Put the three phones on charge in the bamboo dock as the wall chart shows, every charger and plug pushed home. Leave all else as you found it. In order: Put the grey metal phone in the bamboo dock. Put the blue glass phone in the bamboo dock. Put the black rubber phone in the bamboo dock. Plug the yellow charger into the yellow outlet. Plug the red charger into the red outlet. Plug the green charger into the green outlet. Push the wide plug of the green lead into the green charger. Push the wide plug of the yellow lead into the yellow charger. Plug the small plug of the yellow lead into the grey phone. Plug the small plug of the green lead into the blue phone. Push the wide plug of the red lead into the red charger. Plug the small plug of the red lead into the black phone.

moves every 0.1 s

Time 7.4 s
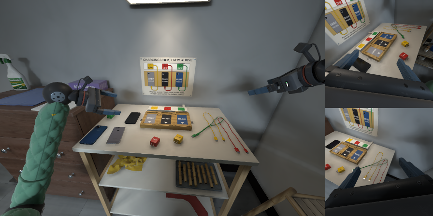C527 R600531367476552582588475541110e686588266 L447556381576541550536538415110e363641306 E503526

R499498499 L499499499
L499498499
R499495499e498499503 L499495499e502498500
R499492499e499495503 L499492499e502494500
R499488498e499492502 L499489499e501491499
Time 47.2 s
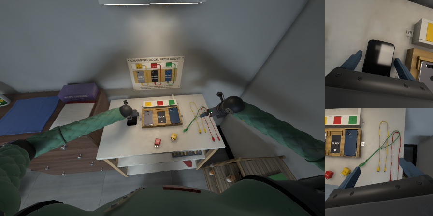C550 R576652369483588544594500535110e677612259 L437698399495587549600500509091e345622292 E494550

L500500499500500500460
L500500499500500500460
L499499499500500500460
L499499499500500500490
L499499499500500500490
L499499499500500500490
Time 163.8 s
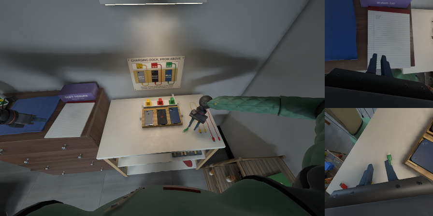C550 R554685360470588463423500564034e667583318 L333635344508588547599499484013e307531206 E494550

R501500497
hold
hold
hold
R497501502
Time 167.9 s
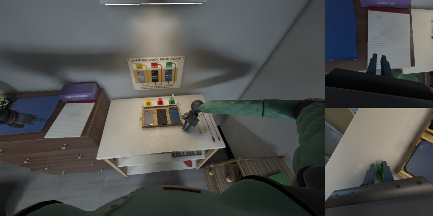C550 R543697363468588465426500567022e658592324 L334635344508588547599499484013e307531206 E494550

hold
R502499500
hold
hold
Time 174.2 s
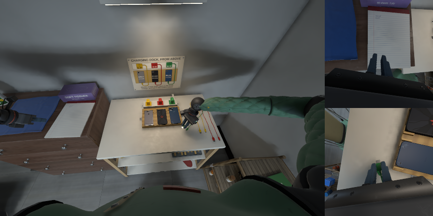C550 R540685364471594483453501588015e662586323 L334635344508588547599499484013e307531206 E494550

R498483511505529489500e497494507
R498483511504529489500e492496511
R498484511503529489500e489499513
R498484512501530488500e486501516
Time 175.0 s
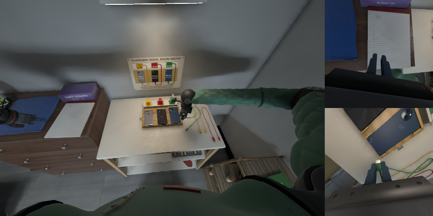C550 R537672375500600499536501593015e653585333 L334635344508588547599499484013e308531206 E494550

R498487514495529489500
R497487514494529490500
R497488514493529491500
R497488515492530491500
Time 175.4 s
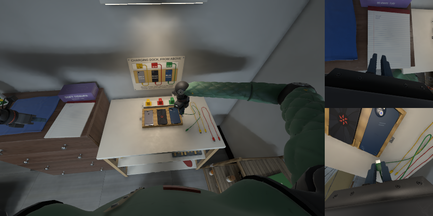C550 R536667382512598486573501569015e645585341 L334635344508588547599499484013e308531206 E494550

R498490515491529492500
R497490517490529494500
R497491517489529495500
R496491516489528496500e482504511
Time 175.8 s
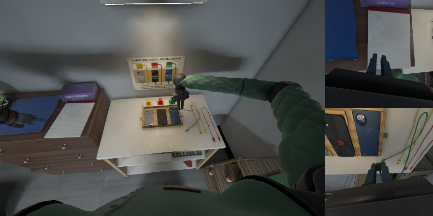C550 R534663389510593466595501531015e637587346 L334635344508588547599499484013e308531206 E494550

R497493516490527497500e485504509
R497493517489529499500e488506506
R497495517488529500500
R497495518488530501500
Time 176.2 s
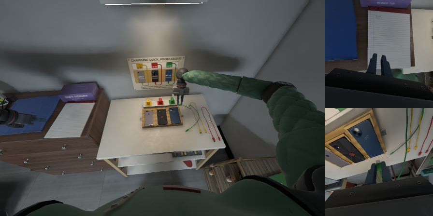C550 R532661397494586449599501489015e634589347 L334635344508588547599499484013e308530206 E494550

R497496517489529502500
R497496518489529504500
R496497518490529505500
R496499517490529506500
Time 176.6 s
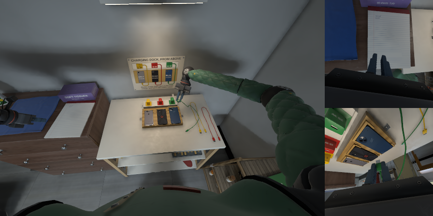C550 R530660405466576445585501448015e635593345 L334635344508588547599499484013e308530205 E494550

R497499517491529507500
R497500518492529509500
R496500518493529510500
R496502519493530510500
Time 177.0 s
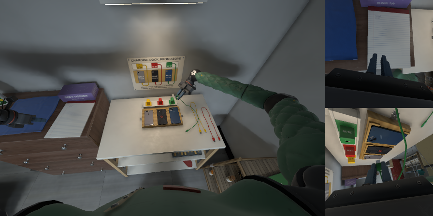C550 R528660412439565455560501420015e639599339 L334635344508588547599499484013e308530205 E494550

R496503520494530511500
R495504521496530512500
R495505522497528511500
R495511528498522509500
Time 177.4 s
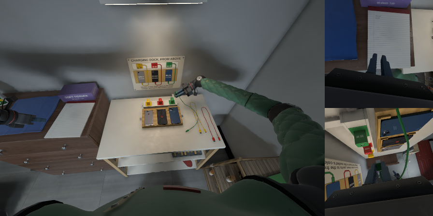C550 R526663421416551481522500402015e644606330 L334635344508588547599499484013e308530206 E494550

R493517531499514506500
R492522522
R492524510
R495520502
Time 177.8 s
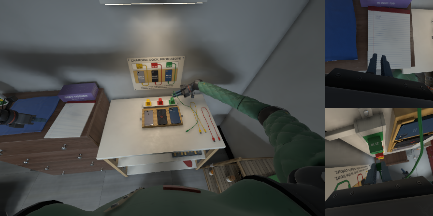C550 R523672431412546491510500400015e637613331 L334635344508588547599499484013e308531206 E494550

R498513498
R501505498
hold
hold
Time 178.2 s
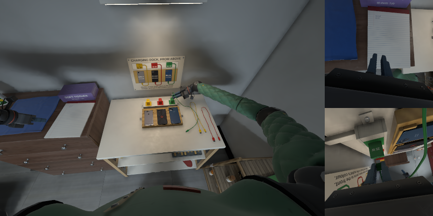C550 R523675431412547492510500400015e635615332 L334635344508588547599499484013e308530206 E494550

R500499499
hold
hold
hold
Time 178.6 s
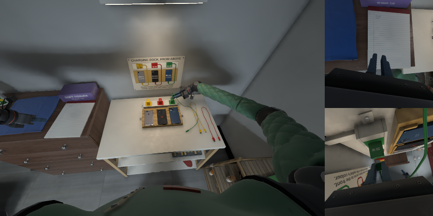C550 R522676431412547491510500400015e635615332 L334635344508588547599499484013e308531206 E494550

hold
hold
hold
R501501498500501500500
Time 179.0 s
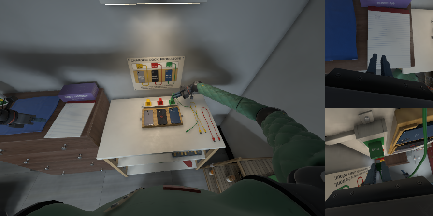C550 R522676431412547492510500400015e635615332 L334635344508588547599499484013e308531206 E494550

R501503497
R502503497
R502501499
R501501500
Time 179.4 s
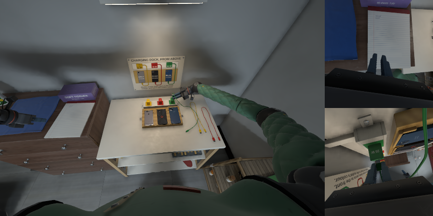C550 R523677430412546492509500400015e636616331 L334635344508588547599499484013e308531206 E494550

R501503499
R501503499
R501503499500500500500
hold
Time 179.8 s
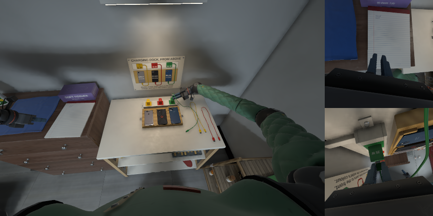C550 R523678431411546492509500400015e635617331 L334635344508588547599499484013e308531206 E494550

hold
R501504498
R501506498
R501508498
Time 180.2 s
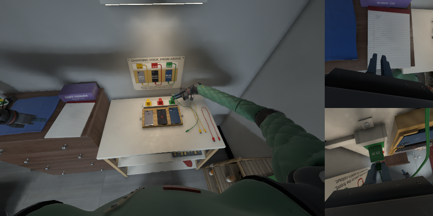C550 R523678431411545492509500400015e635617331 L334635344508588547599499484013e308531206 E494550

R501508498
R501508498
hold
hold
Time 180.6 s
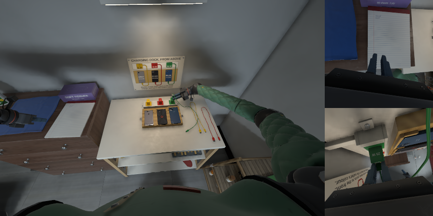C550 R523679431411545492509500400015e634618331 L334635344508588547599499484013e308531207 E494550

R501502498
R501499499500500498510
R501498499500500499507
hold
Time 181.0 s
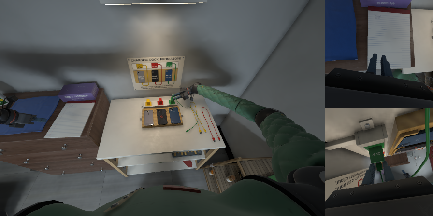C550 R523679431411546492509500400024e635617331 L334635344508588547599499484013e308531206 E494550

R501498498
hold
R501497499
R501495499
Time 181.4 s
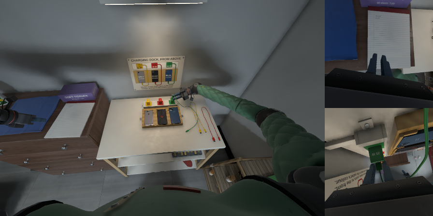C550 R523678430412546492509500400022e635617331 L334635344508588547599499484013e308530206 E494550

R500491499
R500487499
R500484499
R500485499500500500486
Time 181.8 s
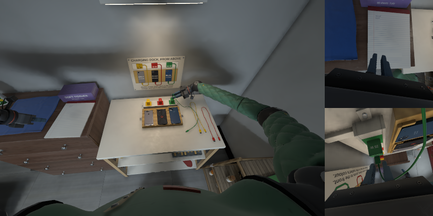C550 R522673430412546492509500400022e636615331 L334635344508588547599499484013e308531206 E494550

R499490498
R498495498
R498499499
R500500499
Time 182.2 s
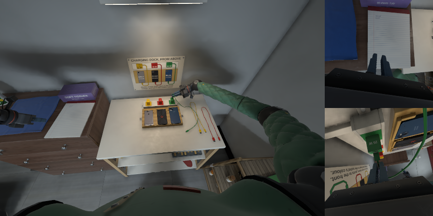C550 R521672430412546492509500400006e637614331 L334635344508588547599499484013e308531206 E494550

R501502499
R501504499
R501505499
R502505499
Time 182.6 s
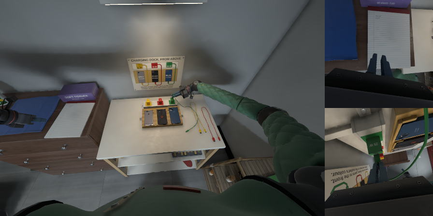C550 R521673431411546492509500400006e636614332 L334635344508588547599499484013e308531206 E494550

R501508498
R501509498
hold
hold
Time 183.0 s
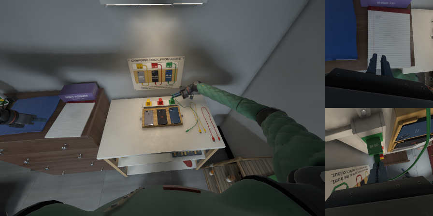C550 R521673431411545492509501400006e636616332 L334635344508588547599499484013e308531207 E494550

hold
R501505499
R501501498500500498528
hold
hold
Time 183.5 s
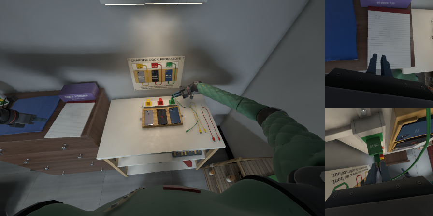C550 R521673431411545492509500400013e636615332 L334635344508588547599499484013e308531206 E494550

hold
hold
hold
R501498499
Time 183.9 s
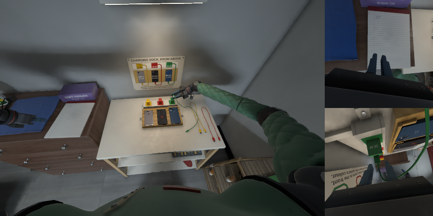C550 R521674430412546492509500400034e636615331 L334635344508588547599499484013e308530205 E494550

hold
hold
R505497500
R511493500
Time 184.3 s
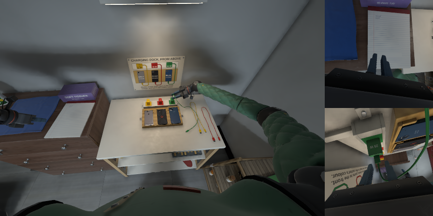C550 R522674430412546492509500400034e636615331 L334635344508588547599499484013e308531206 E494550

R521488500
R528484501
R531481502
R530478502
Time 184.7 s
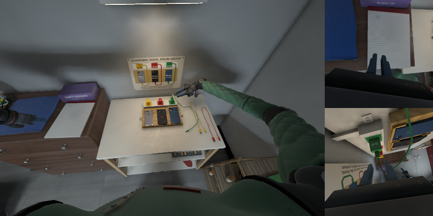C550 R532668431412546492509500400034e642611329 L334635344508588547599499484013e308530206 E494550

R522468499500499500500
R514460493500496498500
R511464478501487495500
R513474462502478492500
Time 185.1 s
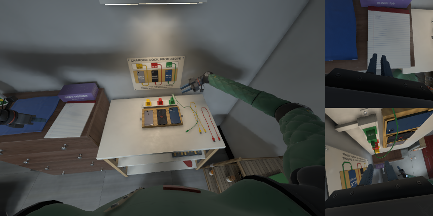C550 R539654427414549486517500401034e649602328 L334635344508588547599499484013e307531206 E494550

R517481452504472491500
R519488449504470490500
R520496448505470490500
R519502449506471491500
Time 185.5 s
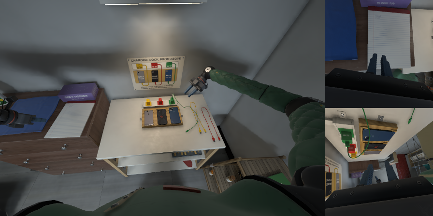C550 R546649407434562458555501416034e654593327 L334635344508588547599499484013e307531206 E494550

R518509449507470491500
R518515450508470492500
R517523452509470493500
R517529454509470494500
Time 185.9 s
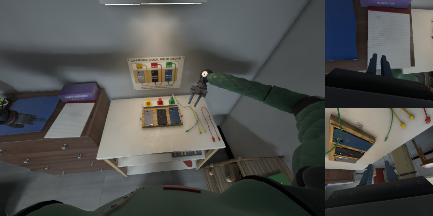C550 R553655386464575444585502447034e658590325 L334635344508588547599499484013e307531206 E494550

R516533458509471495500
R515537462509473496500
R512538468509477497500e499506498
R510539472508480498500e498507499
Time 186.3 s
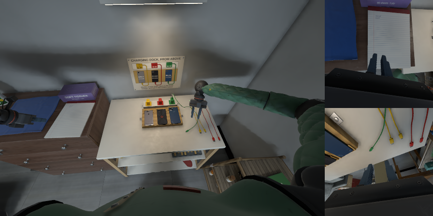C550 R559671370491584446599501484034e659592323 L334635344508588547599499484013e307531206 E494550

R509535477506483499500
R507531480505486500500
R505522486504490500500
R503513492503494500500
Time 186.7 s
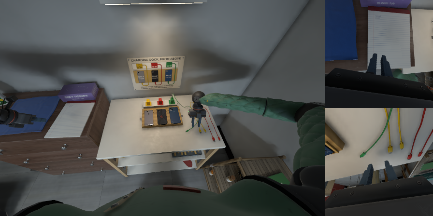C550 R562684362502588452600500505034e659595321 L334635344508588547599499484013e307531206 E494550

R502504496
hold
R501499499
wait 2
R504502499
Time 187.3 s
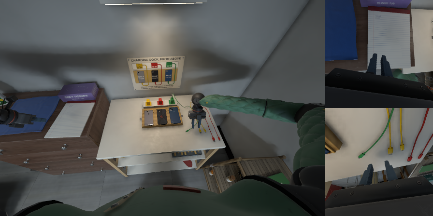C550 R562685361503588453600500507034e659595321 L334635344508588547599499484013e307531206 E494550

R508505500
R513509500500501500500
R517513500500502500500
R521516499501502500500
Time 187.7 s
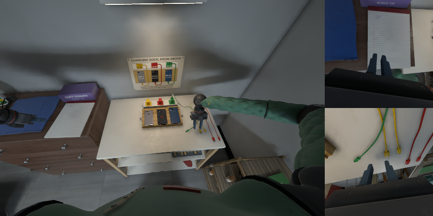C550 R567690362503588453600500505034e661596319 L334635344508588547599499484013e308531206 E494550

R521516500501502500500
R515515500
R508513500
R503509500
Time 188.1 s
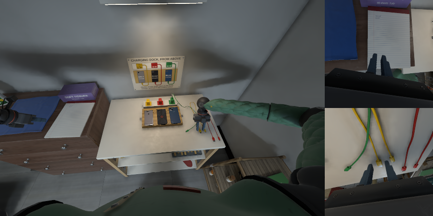C550 R573696362502588453600500504034e662596316 L333634344508588547599499484013e307531206 E494550

R501505499
hold
R501500499500500500467
hold
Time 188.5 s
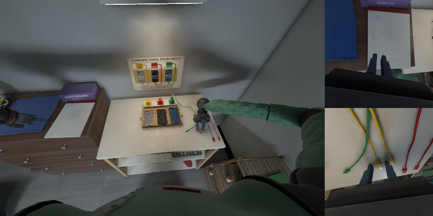C550 R573698362502588453600500504034e662597316 L334635344508588547599499484013e307531206 E494550

hold
hold
hold
hold
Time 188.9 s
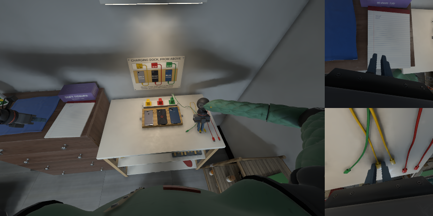C550 R573698362502588453600500504015e662597316 L334635344508588547599499484013e307531206 E494550

hold
hold
R497491495500503500500
R492484490500506500500
R481483481500512500500
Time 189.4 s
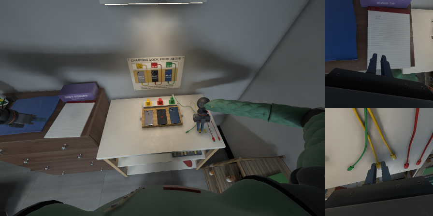C550 R570694359499588453600500497015e663596315 L334635344508588547599499484013e307531206 E494550

R471487473500519500500
R464491473500522500500e501504496
R459492476500523501500
R456494484500522501500
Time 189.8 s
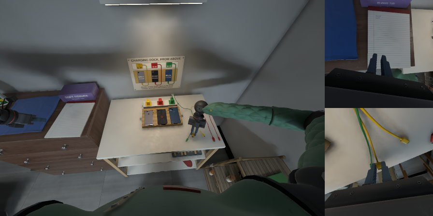C550 R553690349484588456594500466015e664597313 L333635344508588547599499484013e307531206 E494550

R455496489500522500500
R455495495501522500500
R455492502503521499500
R460483512508519494500
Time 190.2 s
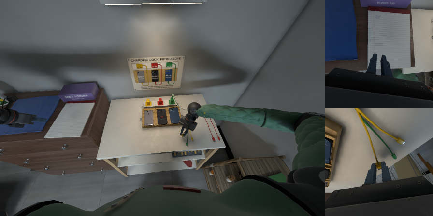C550 R534688349474590466579499438015e660604315 L334635344508588547599499484013e307531206 E494550

R465474520513517489500
R468467528517515484500
R470465534518514481500e458497546
R470467538518513479500
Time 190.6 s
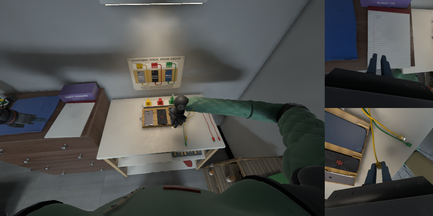C550 R522676359489599489565499424015e647604329 L334635344508588547599499484013e307531207 E494550

R469470541517513477500
R468475540515513476500
R467478541515513476500
R467482542514513476500e417492546
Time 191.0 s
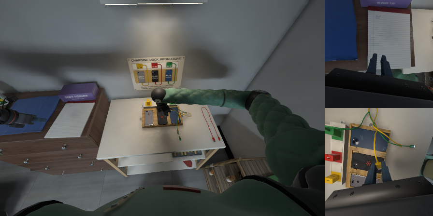C550 R506665379527595513546499411015e620603350 L334635344508588547599499484013e308531206 E494550

R467486542512513476500e414490541
R468490539510512476500e416487535
R470494536508511478500e417470534
R473496534507510480500e418450533
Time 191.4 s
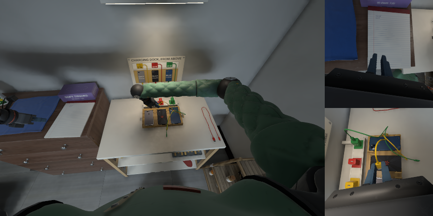C550 R494662394556581517531499405015e587595365 L335635344508588547599499484013e309530205 E494550

R473497536506510480500e410444528
R472500536505509481500e405453517
R470502538504508483500e403469505
R469504539503507485500e404486493
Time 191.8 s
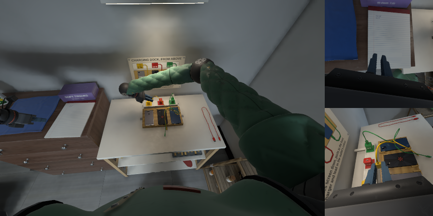C550 R482662410579560513517499401015e551575373 L335635344508588547599499484013e309530205 E494550

R470508537503506489500e412505484
R472512535502504491500e417520475
R483517524501502494500
R494521512501500497500
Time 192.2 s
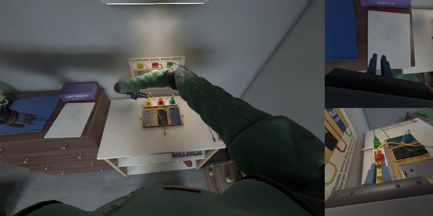C550 R471669425588547508509500400015e522579366 L336635344508588547599499484013e310530205 E494550

R502520504
R504515499
R505508498
R503504498
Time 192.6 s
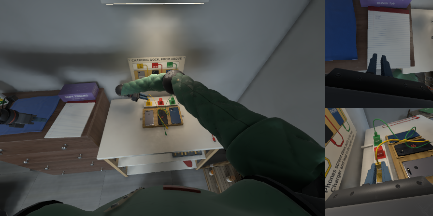C550 R471674426588547509510501400015e518584363 L336635344508588547599499484013e309530205 E494550

hold
hold
hold
hold
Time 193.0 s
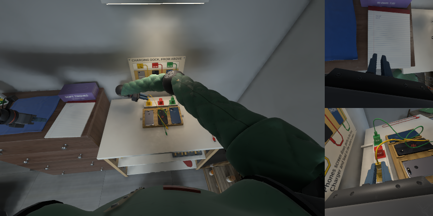C550 R471675426588547509510500400015e518585363 L335635344508588547599499484013e310530205 E494550

hold
hold
hold
R502498498
